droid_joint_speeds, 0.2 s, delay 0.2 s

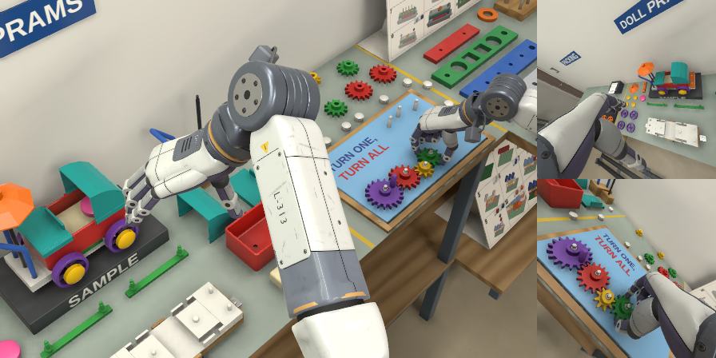R joints -48 17 51 125 45 -60 -1, 223 -527 26, 0 0 -100, 90 -43 0, 26, tips 15 18 124, 15 73 125, 6 45 63, -10 43 56, -22 42 51. L joints 99 13 -70 79 61 -97 60, 625 -2 420, 0 0 -100, -100 0 0, 96, tips 15 12 123, 21 -106 124, 4 -106 125, -13 -107 122, -28 -104 102. Torso joints 723. Base. Camera 484 548 1074, 5 -68 -73, -100 -9 1

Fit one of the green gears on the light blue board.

[-0.01, 0.00, 0.01, 0.01, 0.01, -0.01, 0.01, 0.72, 0.000, -0.050, 0.005, -0.005, 0.046, 0.005, 0.000, 0.000, 0.000, 0.000, 0.000, 0.000, 0.000, 0.000, 0.000, 0.00, 0.00, 0.00, 0.00, 0.00, 0.00, 0.00, 0.00, 0.000, 0.000, 0.000, 0.000, 0.000, 0.000, 0.000, 0.000, 0.000, 0.000, 0.000, 0.000, 0.000, 0.000, 0.000, 0.000, 0.000, 0.000, 0.00]
